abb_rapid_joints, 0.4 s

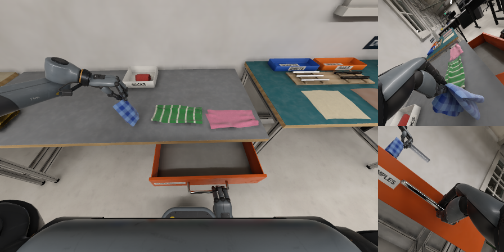R joints -32 42 -56 97 -123 -72 140, 249 -120 720, 84 2 -54, 54 2 84, 0, tips 17 41 122, 24 53 125, 6 51 123, -13 54 121. L joints 68 83 -87 74 -15 63 81, 596 307 974, 10 -29 -95, -27 91 -31, 0, tips 16 -37 124, 24 -51 125, 6 -50 124, -13 -48 121. Torso joints 612. Base. Head 0 52. Camera 126 0 1360, 61 0 -79, 0 -100 0
T_ROB_R: MoveAbsJ [-32.0,41.6,-56.0,97.4,-122.6,-71.7,139.6], vmax, fine, tool0;
T_ROB_R: g_MoveTo 0.0;
T_ROB_R: Set_thumb [16.8,41.1,122.1];
T_ROB_R: Set_index [24.0,52.5,124.9];
T_ROB_R: Set_middle [5.6,51.0,122.8];
T_ROB_R: Set_ring [-13.2,54.1,120.7];
T_ROB_L: MoveAbsJ [67.9,83.2,-87.5,73.7,-14.9,63.0,81.2], vmax, fine, tool0;
T_ROB_L: g_MoveTo 0.0;
T_ROB_L: Set_thumb [15.9,-36.8,124.1];
T_ROB_L: Set_index [23.8,-50.9,125.1];
T_ROB_L: Set_middle [5.6,-49.9,124.1];
T_ROB_L: Set_ring [-12.6,-47.7,120.9];
Set_torso [612.4];
Set_base [0.0,0.0,0.0];
Set_head [-0.1,52.0];

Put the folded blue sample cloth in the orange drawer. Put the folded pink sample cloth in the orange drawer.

T_ROB_R: MoveAbsJ [-34.3,42.3,-57.7,97.2,-124.4,-75.0,139.7], vmax, fine, tool0;
T_ROB_R: Set_thumb [21.0,67.7,108.5];
T_ROB_R: Set_index [22.1,33.0,115.1];
T_ROB_R: Set_middle [5.6,47.1,120.7];
T_ROB_R: Set_ring [-13.2,49.6,118.7];
T_ROB_L: MoveAbsJ [67.9,83.4,-87.4,73.9,-14.9,62.9,81.1], vmax, fine, tool0;
T_ROB_L: Set_thumb [19.0,-55.4,117.4];
T_ROB_L: Set_index [22.8,-39.0,120.9];
T_ROB_L: Set_middle [5.6,-45.9,122.0];
T_ROB_L: Set_ring [-12.1,-47.6,120.4];
Set_base [-0.1,0.0,0.0];
Set_head [0.0,52.0];
